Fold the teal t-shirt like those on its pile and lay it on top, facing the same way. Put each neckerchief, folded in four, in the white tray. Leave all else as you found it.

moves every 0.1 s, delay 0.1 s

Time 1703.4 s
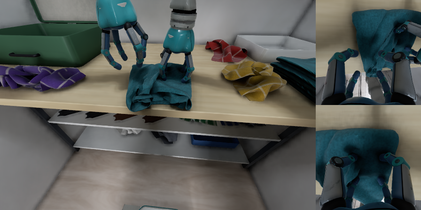C542 R514542335496600506563507423070t500459623i541500623m500542624r459500623e576476293 L483528328515599503576487563063t500538623i538500623m500461623r462500623e413447303 E505542

L503508517500500503500
L503507514500500503500
L502506510
L501503506
hold
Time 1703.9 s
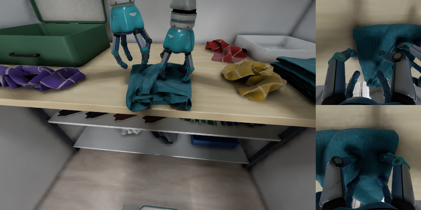C542 R514542335496600506563507423070t500459623i541500623m500542624r459500623e576476293 L485532337511599503577490563063t500538623i538500623m500461623r462500623e419452305 E505542

hold
L501501499500500501500
R500499499 L502504500
R500500499 L503508500499500502500
R500501499 L503510500499500502500
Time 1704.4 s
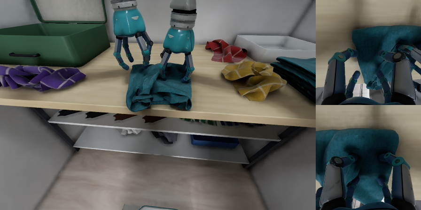C542 R514542335496600506563507423070t500459623i541500623m500542624r459500623e576476293 L486534338510599502577491563063t500538623i538500623m500461623r462500623e421453306 E505542

R500501499 L503511499499500502500
R500501499 L502512500
Rr499500500 L501513499499500501500
R500501499 L500512499500500501500
Rm500500499 L500509499500500501500
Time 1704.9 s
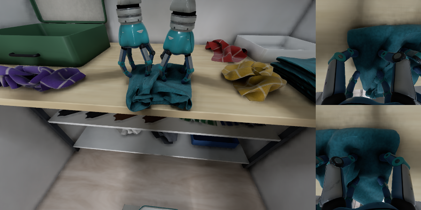C542 R514543335496600506563507423070t500459623i541500623m500542623r459500623e576477293 L487541338507600500577495563063t500538623i538500623m500461623r462500623e425458307 E505542

L499505499
L499502499
Rm500501500
hold
Lr499500500
hold
Rm500501501 Lt500501500
R500499498i501500500 L500500498
